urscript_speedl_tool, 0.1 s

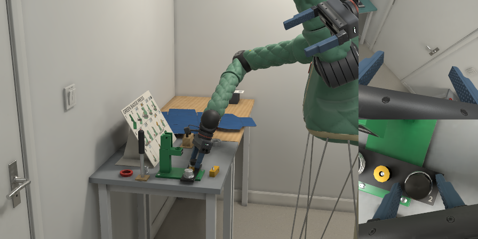R 62 805 2071, -34 94 -10, -29 0 96, 58. L 274 138 1142, -91 40 -5, -22 -41 89, 110. Base. Camera 842, 0 28 96, 100 1 0

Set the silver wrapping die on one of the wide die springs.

speedl(in_tool([0.013, 0.009, -0.097, 0.00, 0.00, 0.00]), a=5) # right
rq_move(121) # right
speedl(in_tool([0.000, 0.000, 0.000, 0.00, 0.00, 0.00]), a=5) # left
rq_move(0) # left
set_base([0.000, 0.000, 0.00])
